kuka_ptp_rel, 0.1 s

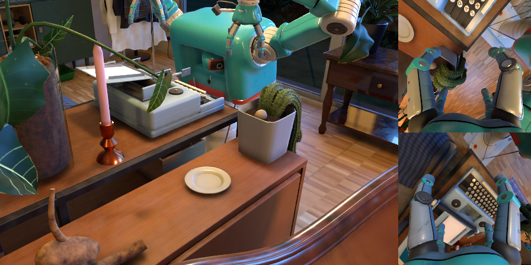R joints 151 27 -100 58 145 -101 -29, 418 21 320, 0 0 -100, 0 100 0, 126, tips 0 -73 123, 72 0 123, 0 72 123, -72 0 123. L joints 159 97 -110 112 -50 110 -49, 331 361 274, 0 0 -100, -10 -100 0, 109, tips 0 61 123, 61 0 123, 0 -61 123, -61 0 124. Torso joints 225. Camera 1173 1027 576, -62 -62 -48, -72 70 1

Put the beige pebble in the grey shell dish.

R: PTP_REL {A1 0.00, A2 0.04, A3 0.00, A4 0.06, A5 0.00, A6 0.02, A7 0.01}
L: PTP_REL {A1 -1.76, A2 0.39, A3 0.18, A4 -2.17, A5 -1.84, A6 0.42, A7 -7.07}
L: GRIP(93.9)
L: SET_thumb({thumb_x 0.0, thumb_y -1.5, thumb_z -0.1})
L: SET_index({index_x -3.4, index_y 0.0, index_z -0.1})
L: SET_middle({middle_x 0.0, middle_y 3.4, middle_z -0.1})
L: SET_ring({ring_x 3.4, ring_y 0.0, ring_z -0.2})
